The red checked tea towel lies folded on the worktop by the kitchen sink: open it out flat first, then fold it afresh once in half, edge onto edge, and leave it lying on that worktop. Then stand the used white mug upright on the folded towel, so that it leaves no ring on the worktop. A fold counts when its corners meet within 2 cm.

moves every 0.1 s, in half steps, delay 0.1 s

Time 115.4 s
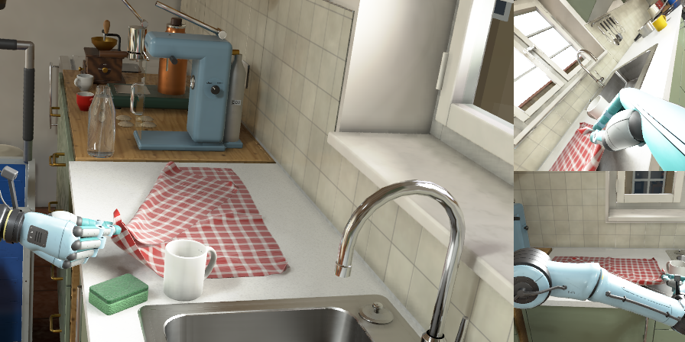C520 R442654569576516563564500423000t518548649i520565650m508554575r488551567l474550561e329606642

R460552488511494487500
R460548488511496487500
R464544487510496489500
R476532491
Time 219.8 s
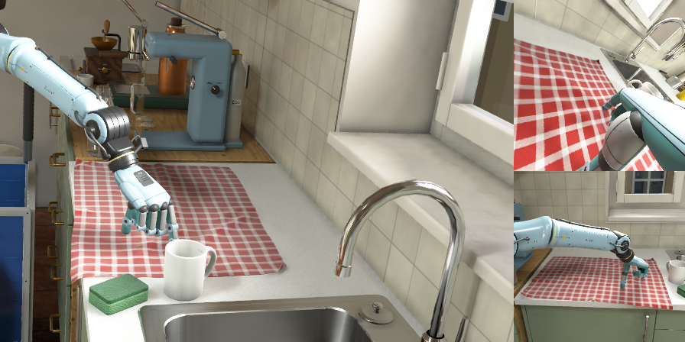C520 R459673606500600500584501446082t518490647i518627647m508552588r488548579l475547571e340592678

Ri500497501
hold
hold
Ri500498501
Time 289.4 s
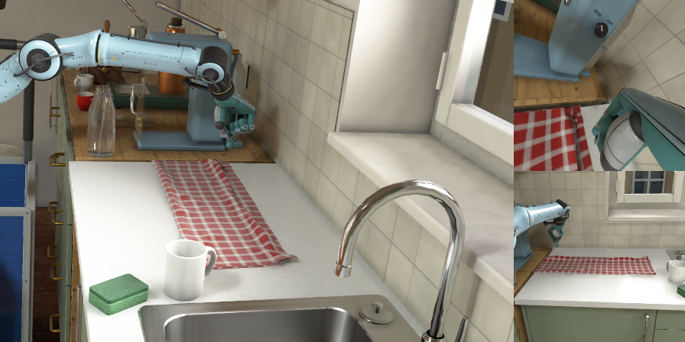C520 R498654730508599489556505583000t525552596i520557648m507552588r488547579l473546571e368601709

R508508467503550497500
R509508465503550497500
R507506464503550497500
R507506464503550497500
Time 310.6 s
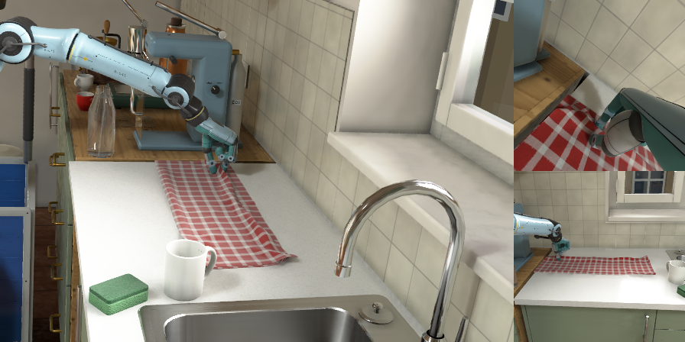C520 R492672726506600502596494527000t518544649i519566650m508552588r488548578l474547571e351593711

R488502498t500506499i501493499
R489504496t500507499i501492498
R489504496t500508499i500496499
Rt500507498i501492498l500500499
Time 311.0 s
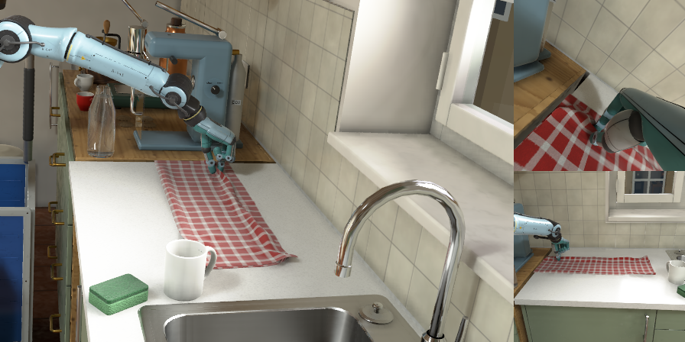C520 R490672726506600502596494527000t518547649i519566651m508552588r488548578l474547571e349593711

Rt501511496i502486496m500500497r500500497l501500497
Rt501514495i503482494m500500496r500500496
Rm500500496l501501497
Rm500500496r500500497l501501497
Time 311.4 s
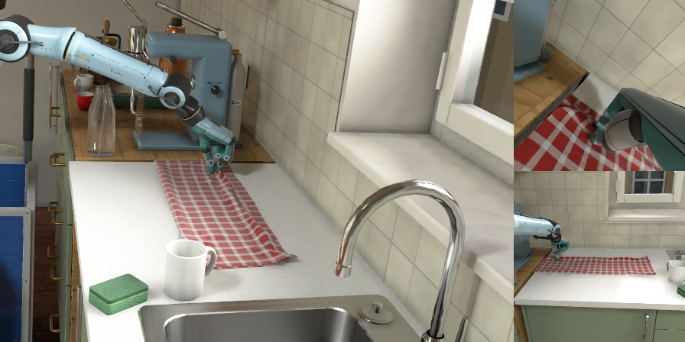C520 R490672726506600502596494527000t518547649i520565650m508552584r489548575l475547568e349592710

Rm500500496r500500497l500500497
Rm500500496r500500497l500500497
Rm500500496r500501497l500500497
R496496499501500496500m500500496r500501497l500501497
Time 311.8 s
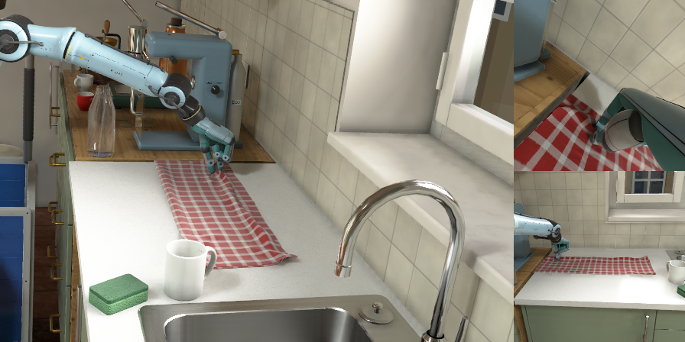C520 R490672726506600502596494527000t518547649i520565650m508552579r489548571l475548564e349592710

R492478497502500490500m500500497r499501497l500501497
R491462497504500484500m500501497r499501497
R489448496505500481500l500501499
R484446496506500479500m500501499r500502499l500501499
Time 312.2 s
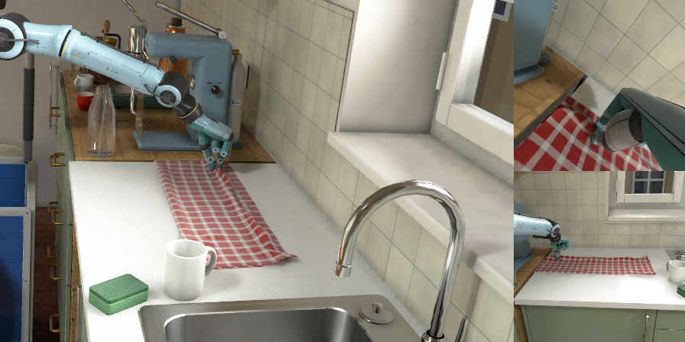C520 R489667726512599503595487527000t518547649i520564650m508553575r488549568l474549561e344591710

R482446496506500477500r500502499
R478446496507500475500
R476448496507500475500
R476452496508500477500
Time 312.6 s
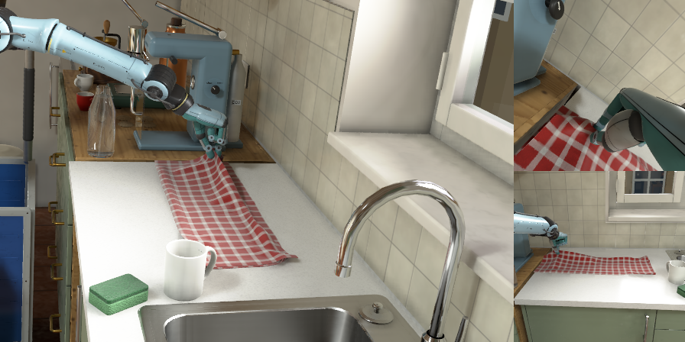C520 R488659725524597506593476526000t518547649i520564650m508553575r488551567l474550560e338588710

R476452496508500477500
R481462495506500483500
R486478497502500488500
hold
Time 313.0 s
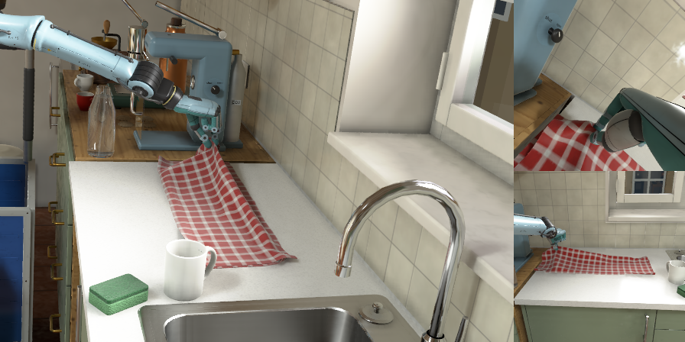C520 R485651725535593510590464525000t518547649i520565650m508553575r488551567l474550560e329588709

R496498499501500498500
hold
hold
hold
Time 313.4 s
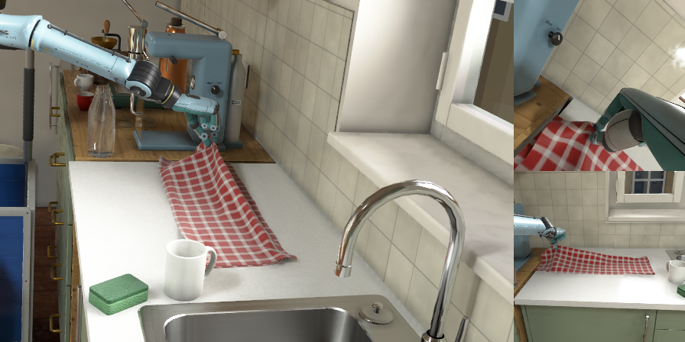C520 R485651725536593510589463525000t518547649i520565650m508553575r488551567l474550560e328588709

hold
hold
R494500500502500488500
R489496500507500475500
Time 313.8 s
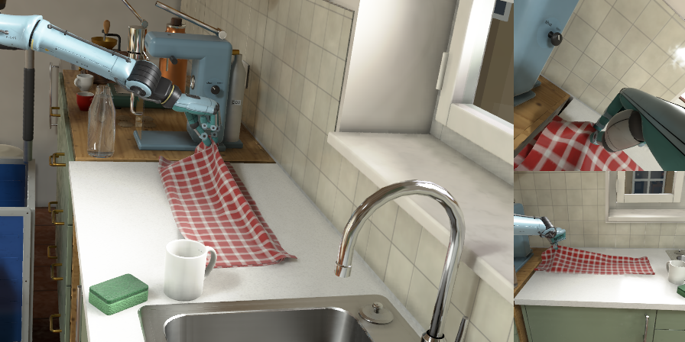C520 R485651725537592510589462525000t518547649i520565650m508553575r488551567l474550560e327588709

R485494499510500465500
R485494499512500462500
R486498497511500459500
R485498499511500459500
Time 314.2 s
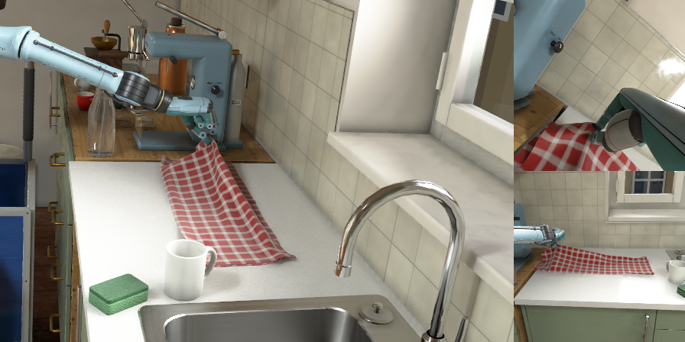C520 R484649725554583515580444523000t518547649i520565650m508553575r488551567l474550560e319601709

R485498501511500459500
R485498501512500460500e483622500
R487500502512500462500e494582500
R487500500510500465500e504540499
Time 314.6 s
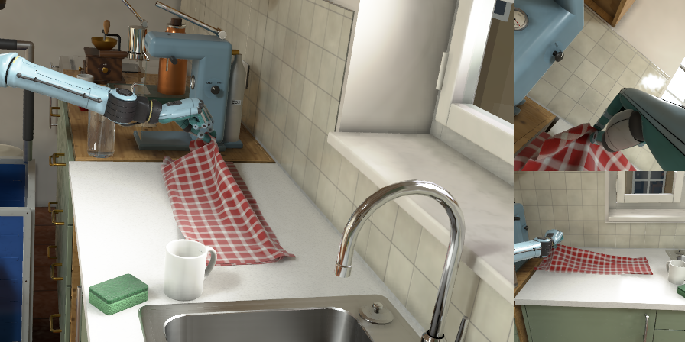C520 R483648726569570519567428519000t518547649i520565650m508553575r488551567l474550560e313617709

R492500499507500475500e515516501
Re519506500
hold
hold
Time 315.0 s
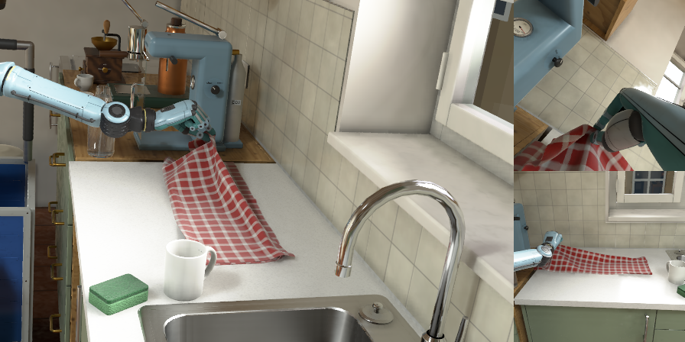C520 R482647726578559522557419517000t518547649i520565650m508553575r488551567l474550560e311622709

hold
hold
hold
hold
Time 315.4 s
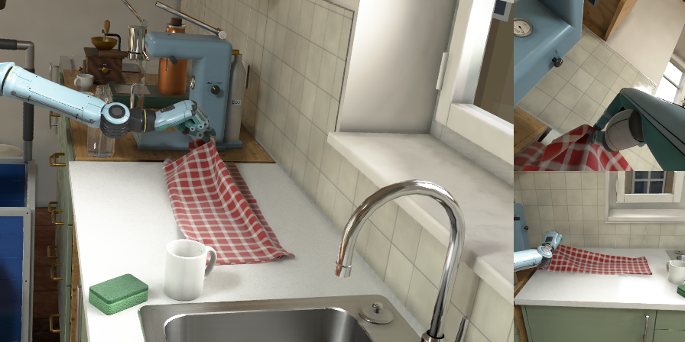C520 R482647726578559522557419516000t518547649i520565650m508553575r488551567l474550560e311622709

hold
hold
hold
hold
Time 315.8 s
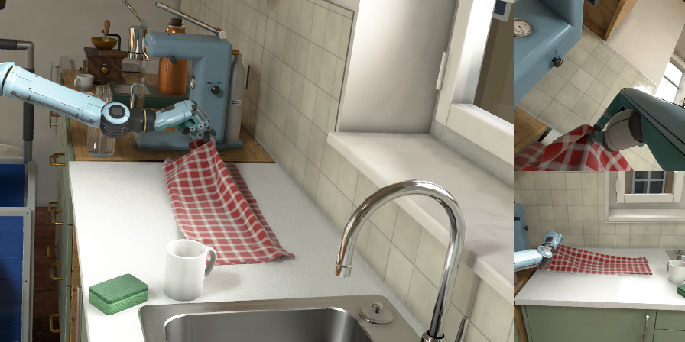C520 R482647726578559522557419516000t518547649i520565650m508553575r488551567l474550560e311622709

hold
R511508504498500512500e542468500
R525516507494500523500e561436501
R538522512490500535500e582410502
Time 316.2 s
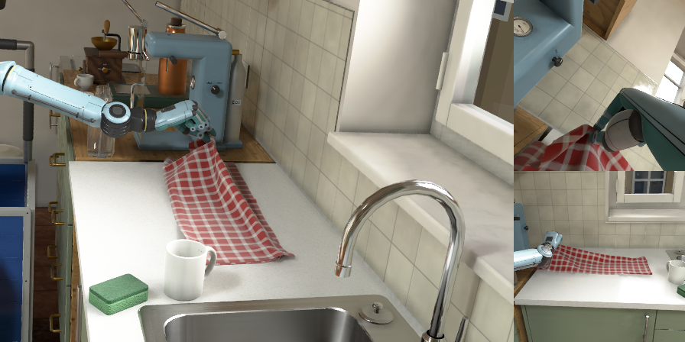C520 R483648726576561521559421517000t518547649i520565650m508553575r488551567l474550560e312621709

R539526514488500538500
R539526514488500540500
R536528513490500539500
R532530512489500536500
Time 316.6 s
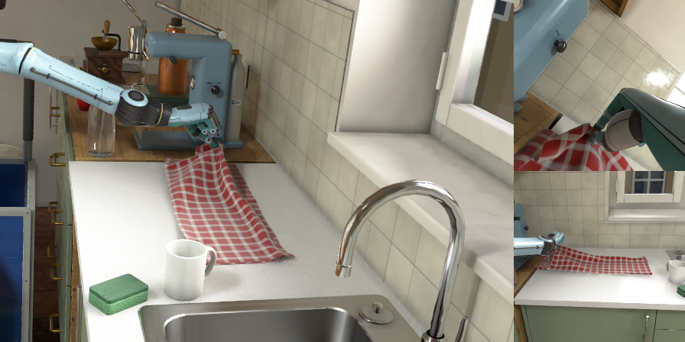C520 R490653728559579517576439522000t518547649i520565650m508553575r488551567l474550560e325601709

R528532510490500535500
R526530511491500531500
R522528510492502529500
R512520507
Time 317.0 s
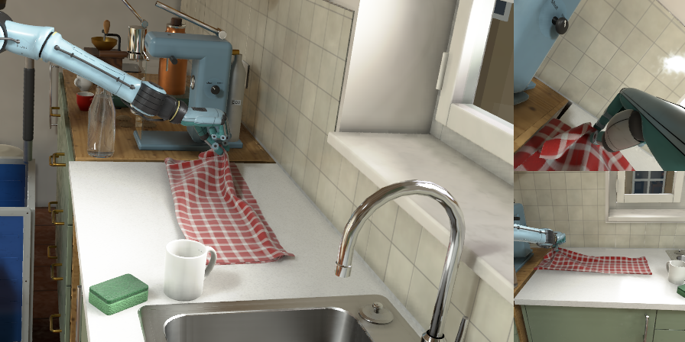C520 R494659730543589513586455525000t518547649i520564650m508553575r488551567l474550560e337589710

hold
R498502499499500504500
hold
hold
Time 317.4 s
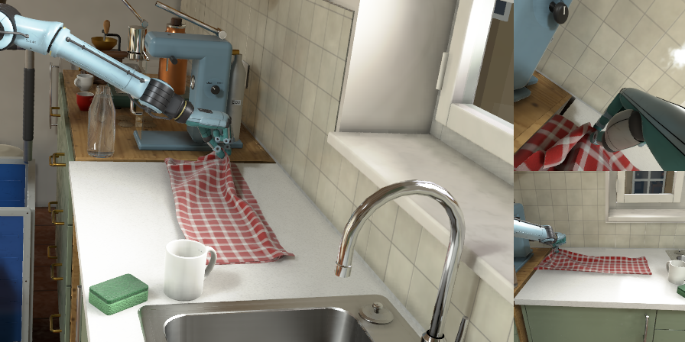C520 R495660731539591511588459525000t518547649i520564650m508553575r488551567l474550560e340586711

hold
hold
hold
hold
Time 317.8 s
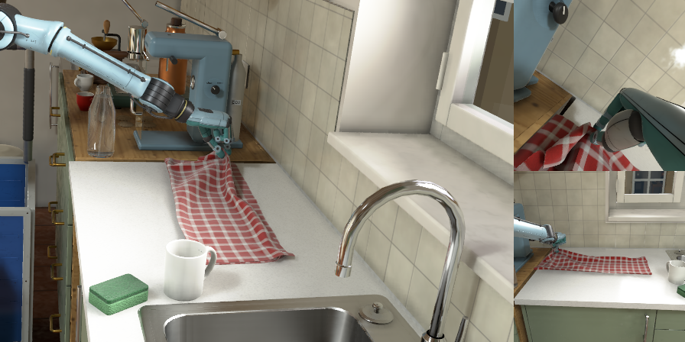C520 R495660731539592511588460525000t518547649i520564650m508553575r488551567l474550560e340586711

hold
hold
hold
hold
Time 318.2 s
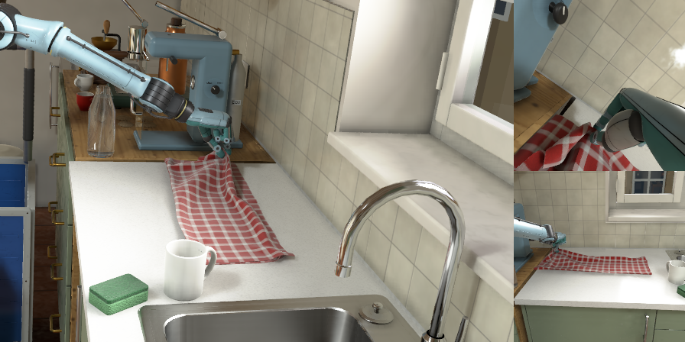C520 R495660731539592511588460525000t518547649i520564650m508553575r488551567l474550560e340586711

R496512499499500502500
R496522499499500504500
R496532499497500508500
R496534499497500508500
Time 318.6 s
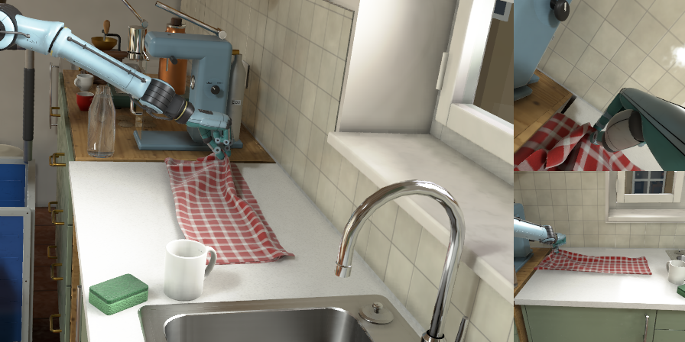C520 R495662730538592510589461525000t518547649i520564650m508553575r488551567l474550560e340586711

R496534499497500509500
R496536499498500510500
R496532499498500510500
R496534499499500508500
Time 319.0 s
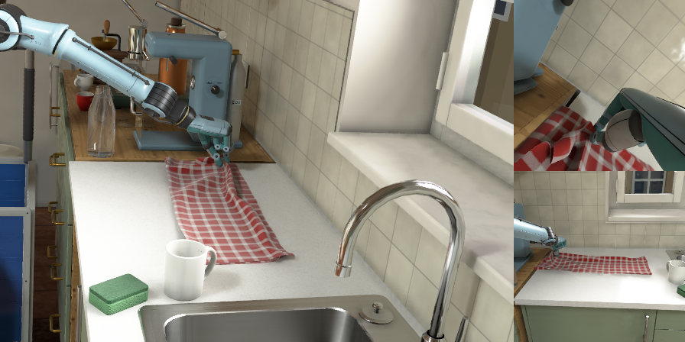C520 R494668730532594509591467526000t518547649i520564650m508553575r488551567l474550560e344586711

R496522499498500506500
R496514499
hold
hold
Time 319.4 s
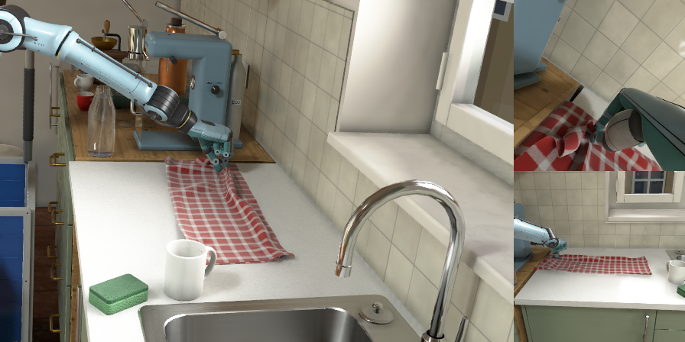C520 R494671730530595508592469526000t518547649i520564650m508553575r488551567l474550560e345587711

hold
hold
hold
hold
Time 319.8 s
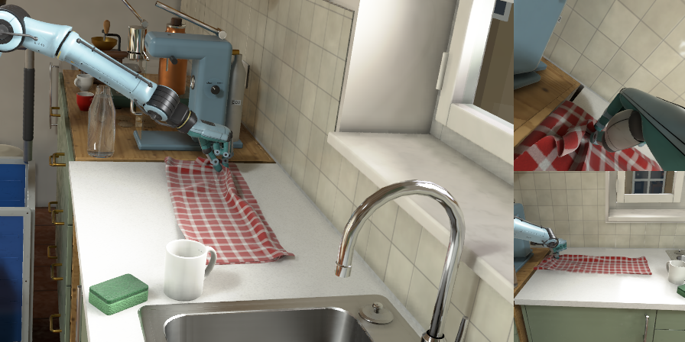C520 R494671730530595508592469526000t518547649i520564650m508553575r488551567l474550560e345587711

hold
hold
Rt501512496i502487496m500500501l500500501
R496502499t500502498i500497498m500499506r500498505l500500503
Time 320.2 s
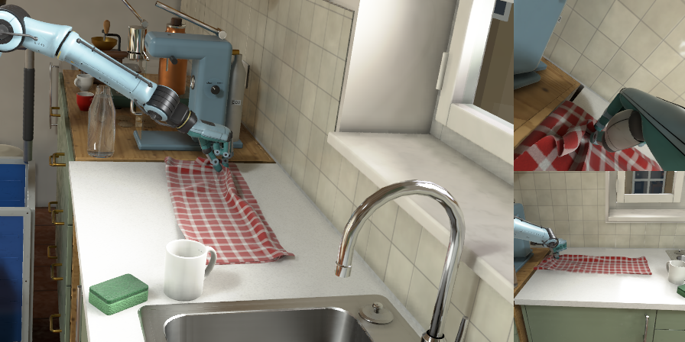C520 R494671730530595508592469526000t518547649i520564650m508553575r488551567l474550560e345587711

R494500498t500490499i498510499m500499510r500497510l501498507
Rt500487499i497519501m500501509r500498506l501497508
R495498496t500487500i498516499m500500507
Ri500507499m500500503r500500502l501499503
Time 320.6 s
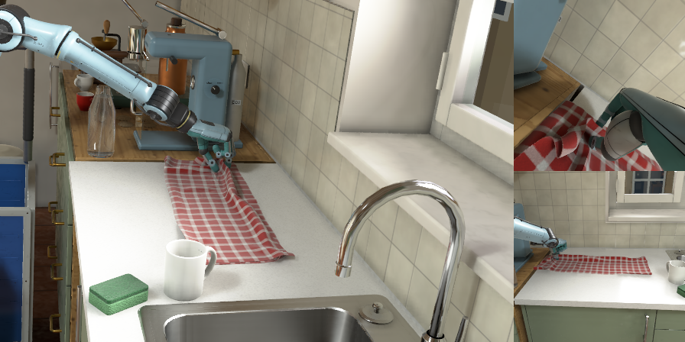C520 R494670730530595508592469526013t518535648i518578650m508553586r488548575l474547569e345586711

R494498498t500495500i500500499
Rm500499501r500500502l500500501
Rr500500502l500500501
R496500499t500499500
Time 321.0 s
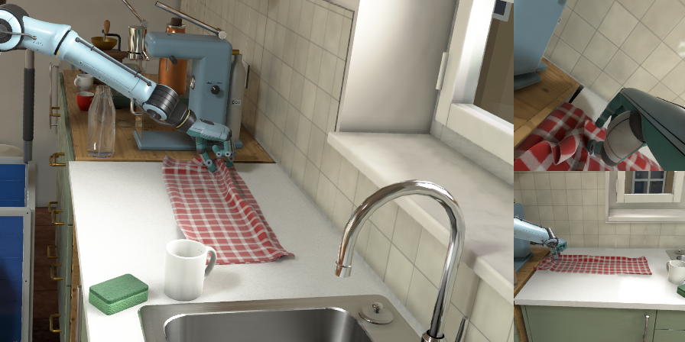C520 R493670730529595508592469526016t518531648i518579649m508552588r488548577l475546571e344586711

Rt500501500
hold
hold
Rt500501500
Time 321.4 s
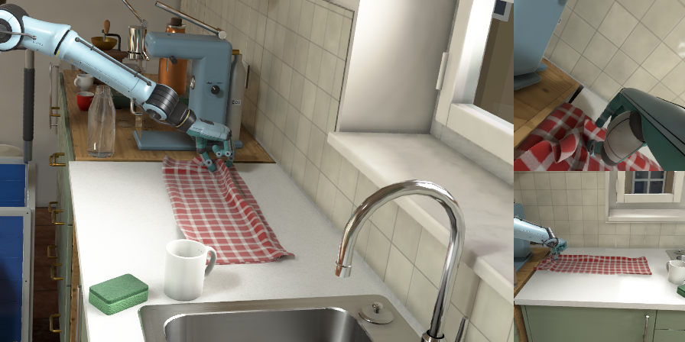C520 R493670730529595508592469526016t518532648i518578649m508552588r488548578l475546571e344586711

hold
hold
R498500499
hold
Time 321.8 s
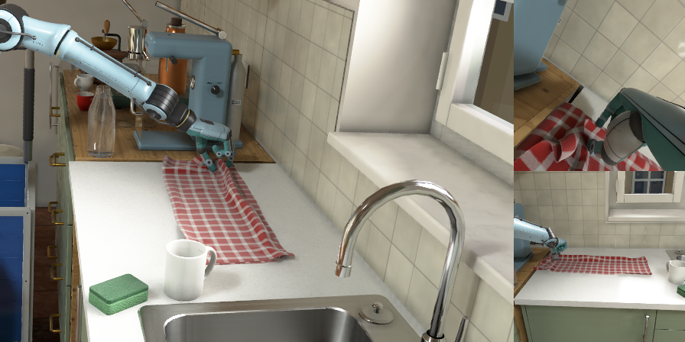C520 R493670730529595508592469526015t518533648i518578649m508552588r488548578l475546571e344586711

hold
hold
R499476497
R501452498
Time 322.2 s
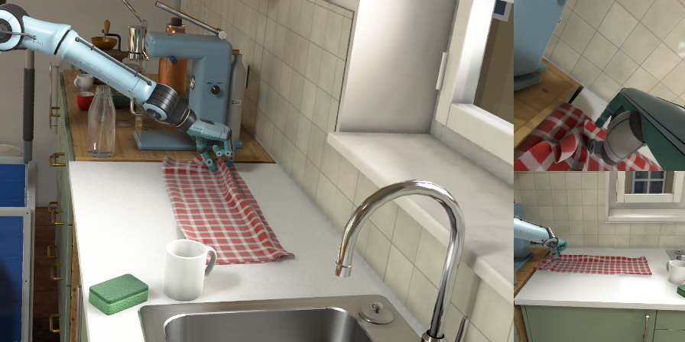C520 R493669730529595508592470526015t518533648i518578649m508552588r488548578l475546571e344586711

R505438493502504501500
R508444490503510503500
R509462486505522508500
R511476487508532513500
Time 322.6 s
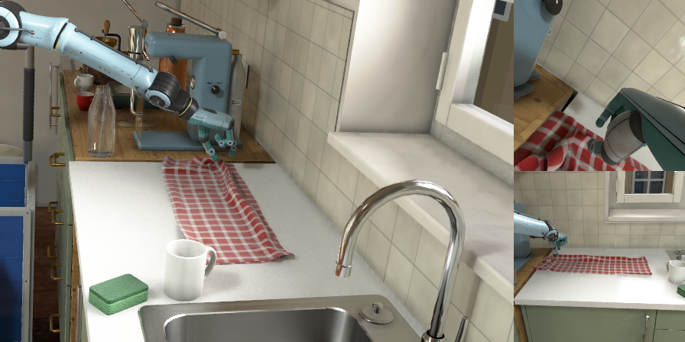C520 R495660729528596508593471521015t518533648i518578649m508552588r488548578l475546571e343584711

R512486485509538516500
R512492483510542519500
R514494479508544518500
R515496478508544518500
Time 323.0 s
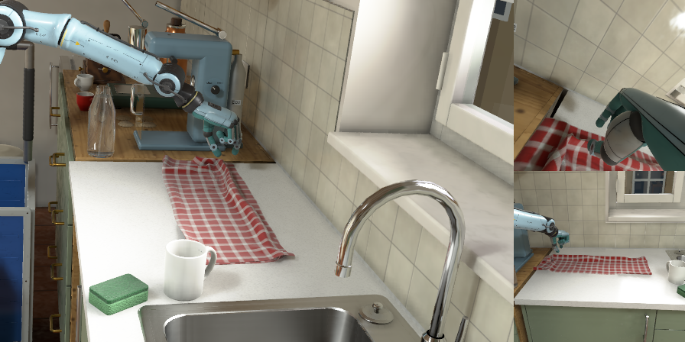C520 R496658727520598508598480499015t518533648i518578649m508552588r488548578l475546571e346584712

R516498478508544518500
R516498478508544518500
R516498478508544518500
R515496478508544518500
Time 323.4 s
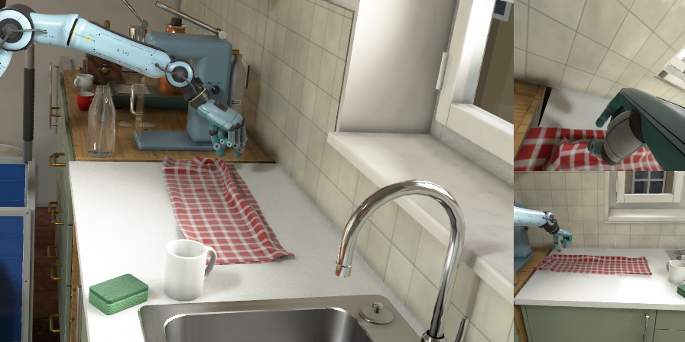C520 R499658723512599509596491474015t518533648i518578649m508552588r488548578l475546571e351587714

R515498478510544519500
R515498478510544519500
R515500478510544519500
R515498478508544518500
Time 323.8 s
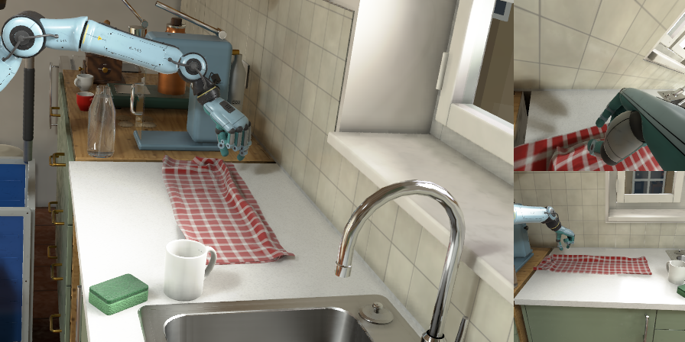C520 R501658720505599513589501454015t518533648i518578649m508552588r488548578l475546571e356590715

R515498478508542518500
R515500478508542518500
R515500478510542519500
R512500479510540519500
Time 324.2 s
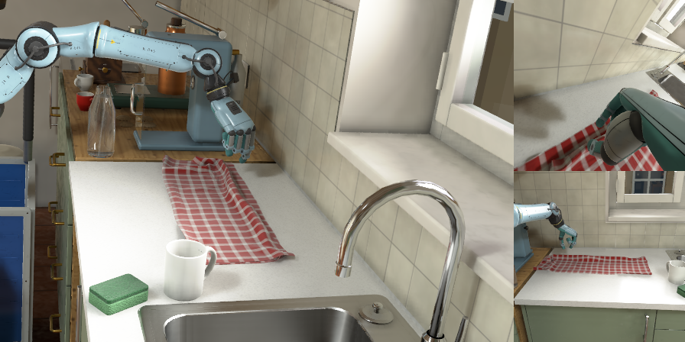C520 R504657717498598518572514432015t518533648i518578649m508552588r488548578l475546571e368597715

R511500481509534516500
R507500486506526513500
R503500491504516508500
hold
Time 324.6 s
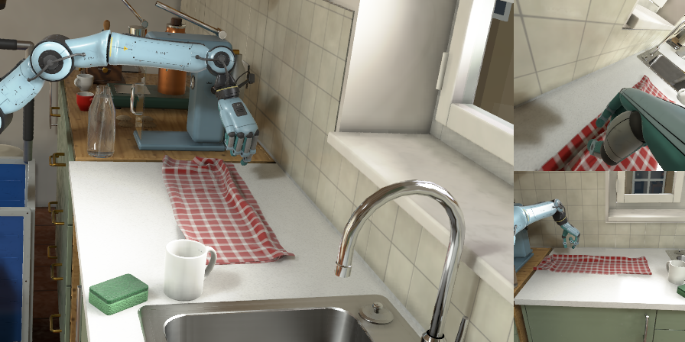C520 R506657714494597523558522422015t518533648i518578649m508552588r488548578l475546571e376604715

hold
hold
hold
Ri500501500
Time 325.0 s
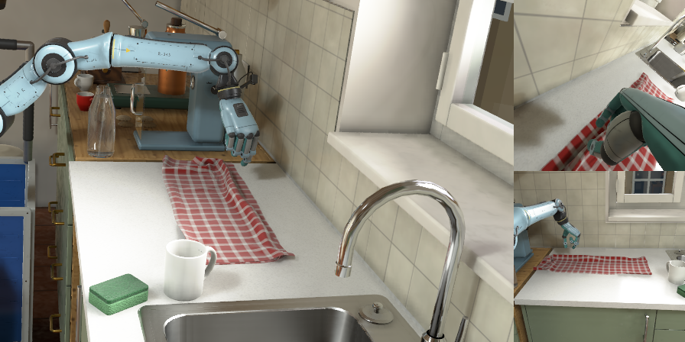C520 R506657714494597523557523421015t518533648i518578649m508552588r488548578l475546571e377605715

Rt517505501i500513501m499500503r500499502
Rt546528490i498547496m497514539r500497518l500499505
Rt558551472i507572481m495565561r496528555l496509535
Rt539566454i513569468m495618531r492589556l485551552
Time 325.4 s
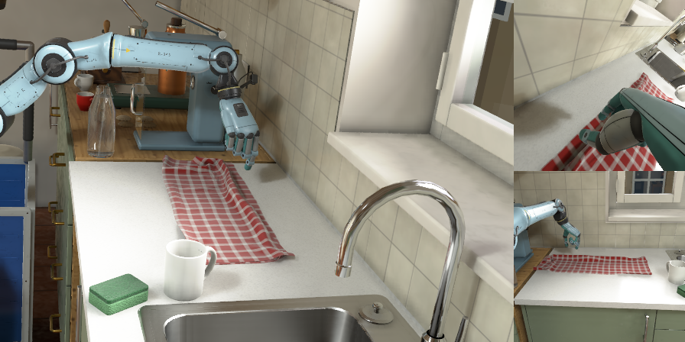C520 R506657714494597523557523421022t566559638i518627645m505570634r488548606l477546584e377605715

Rt500565450i510539476m501611489r491623512l473589527
Rt487541467i507515488l482585492
Rt493514487i503506493m503512490r500526486l493540484
Rt504495503i498491508m500491507r501500499l500510492
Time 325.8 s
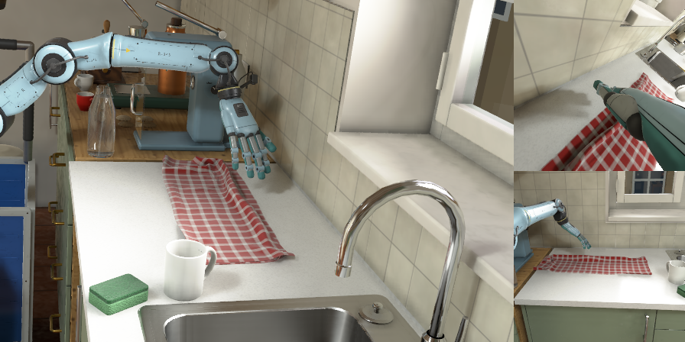C520 R506657714494597523557523421034t571622589i531667620m505679625r479667622l451639608e377605715

Rt498481513i490457528m499445525r502469517l501494504
Rt484467517i489416532m500394502r504420512l508458516
Rt469455508i495408516m502396461r507393471l518417496
Rt461454494i500441501m503438445r507422442l519421462
